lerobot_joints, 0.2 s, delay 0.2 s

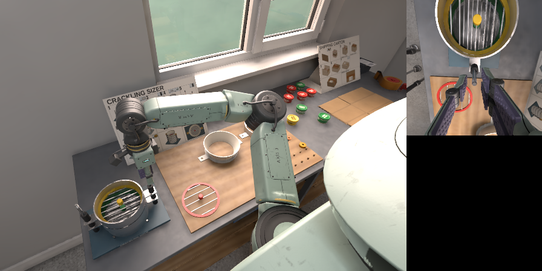R joints 37 111 -75 112 -65 94 -14, 614 175 180, 1 1 -100, 100 5 1, 25. Torso joints 603. Base. Camera 180 211 736, 64 -35 -69, -48 -88 0
{"j1.pos": 36.9, "j2.pos": 111.0, "j3.pos": -75.1, "j4.pos": 112.0, "j5.pos": -65.1, "j6.pos": 94.4, "j7.pos": -13.9, "grip.pos": 21, "t1.pos": 603.0, "forward.pos": 0.0, "left.pos": 0.0, "turn_left.pos": 0.0}

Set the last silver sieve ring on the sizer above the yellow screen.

{"j1.pos": 44.7, "j2.pos": 111.6, "j3.pos": -69.6, "j4.pos": 110.9, "j5.pos": -62.3, "j6.pos": 99.8, "j7.pos": -20.3, "grip.pos": 21, "t1.pos": 602.9, "forward.pos": 0.0, "left.pos": 0.0, "turn_left.pos": 0.0}
